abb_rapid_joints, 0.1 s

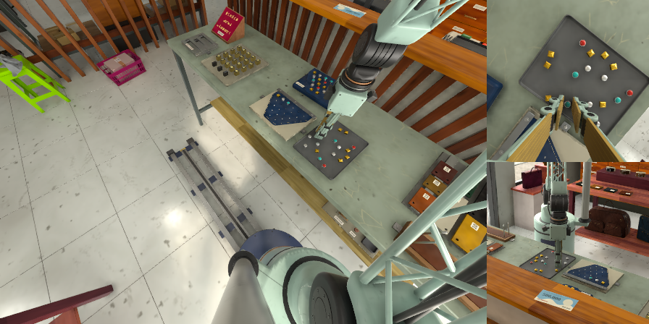R joints -19 27 127 0 26 99, 578 185 889, 0 0 -100, -98 -18 0, 22. Torso joints 48. Camera 34 243 1457, 38 24 -89, 52 -85 0
MoveAbsJ [-18.7,27.2,127.3,-0.1,25.7,98.7], vmax, fine, tool0;
g_MoveTo 22.0;
Set_torso [47.9];

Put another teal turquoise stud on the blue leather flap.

g_MoveTo 0.0;
